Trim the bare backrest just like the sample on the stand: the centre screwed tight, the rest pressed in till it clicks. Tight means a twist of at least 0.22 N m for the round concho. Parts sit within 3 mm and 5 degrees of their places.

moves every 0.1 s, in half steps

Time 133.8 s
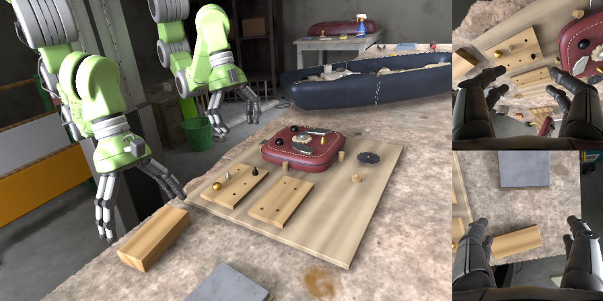C528 R452587358519595473432493427126t518426647i518574647m482574647r482426647e400564430 L498578427514595471589501545071t518544646i518457646m482458646r482542646e462566500

hold
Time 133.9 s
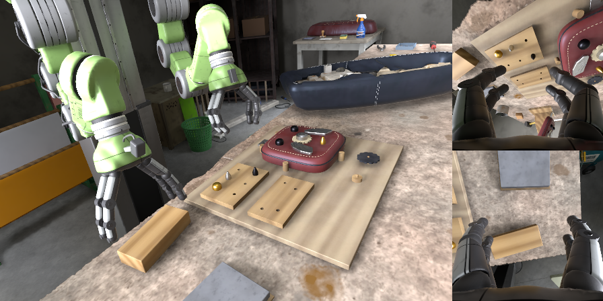C528 R452587358519595473432493427126t518426647i518574647m482574647r482426647e400564430 L498578427514595471589501545071t518544646i518457646m482458646r482542646e462566500

done
